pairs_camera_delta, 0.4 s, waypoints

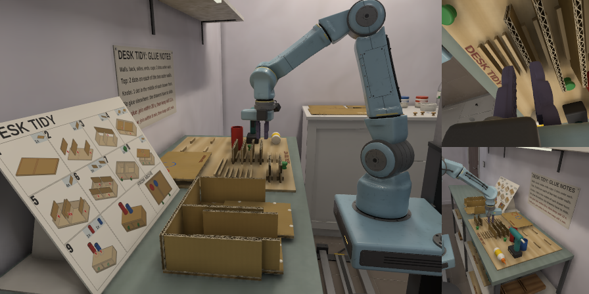R 148 -40 1062, 3 97 26, -93 -7 37, 15. Base. Camera 1205, -3 -96 -26

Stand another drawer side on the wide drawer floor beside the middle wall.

position x=+9 y=-19 z=+86 rotation rx=+0.0 ry=-12.6 rz=-3.7 | base forward=+0 left=+0 turn_left=+0.0
